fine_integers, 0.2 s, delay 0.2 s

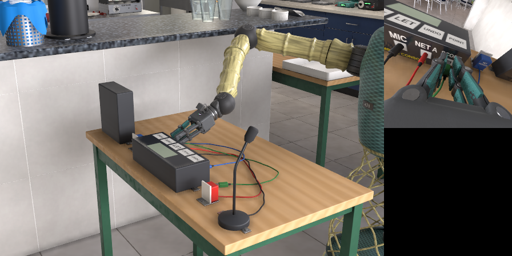R 922 -144 64, 88 21 -43, 25 -97 5, 15. Base. Camera 1418 1517 731, -30 -89 -34, -95 32 -1
92152,-14372,6383,-25482,-3675,-16257,1483,0,0,0

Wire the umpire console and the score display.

92588,-14613,6436,-24808,-2665,-15824,0,7,0,4
